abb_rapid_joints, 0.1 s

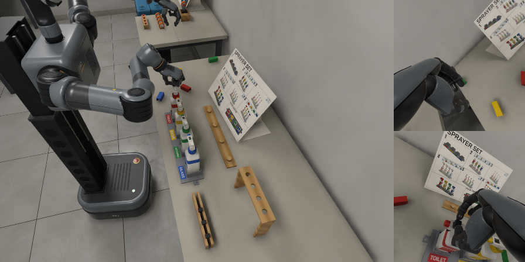R joints 83 41 -85 126 48 -83 111, 473 69 969, -4 10 -99, 100 -3 -4, 5, tips 18 30 108, 25 58 109, 6 45 63, -14 43 56. L joints 75 128 -77 126 99 -46 18, 472 471 1086, -1 1 -100, -100 0 1, 28, tips 17 -24 123, 26 -69 124, 6 -69 124, -13 -40 67. Torso joints 644. Base. Camera 505 -873 1720, 5 64 -76, 100 -8 0
T_ROB_R: MoveAbsJ [83.3,41.4,-85.3,125.9,47.6,-83.2,110.8], vmax, fine, tool0;
T_ROB_R: g_MoveTo 4.9;
T_ROB_R: Set_thumb [17.6,30.2,108.1];
T_ROB_R: Set_index [25.0,58.3,108.8];
T_ROB_R: Set_middle [5.6,44.9,63.3];
T_ROB_R: Set_ring [-13.6,43.0,56.3];
T_ROB_L: MoveAbsJ [75.0,128.1,-77.4,125.6,99.0,-46.4,18.3], vmax, fine, tool0;
T_ROB_L: g_MoveTo 28.1;
T_ROB_L: Set_thumb [17.3,-24.4,123.2];
T_ROB_L: Set_index [25.6,-69.4,124.4];
T_ROB_L: Set_middle [5.6,-68.6,124.1];
T_ROB_L: Set_ring [-13.1,-40.1,66.9];
Set_torso [643.8];
Set_base [0.0,0.0,0.0];

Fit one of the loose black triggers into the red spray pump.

T_ROB_R: MoveAbsJ [83.3,41.3,-85.4,125.9,47.5,-83.1,110.8], vmax, fine, tool0;
T_ROB_R: g_MoveTo 0.0;
T_ROB_R: Set_thumb [18.7,35.7,105.9];
T_ROB_R: Set_index [25.0,53.4,106.2];
T_ROB_R: Set_middle [5.6,45.0,63.2];
T_ROB_R: Set_ring [-13.5,43.0,56.3];
T_ROB_L: g_MoveTo 28.5;
T_ROB_L: Set_thumb [17.2,-24.5,123.2];
T_ROB_L: Set_index [25.4,-69.6,125.0];
T_ROB_L: Set_ring [-13.3,-40.1,67.0];
Set_base [0.1,0.0,0.0];
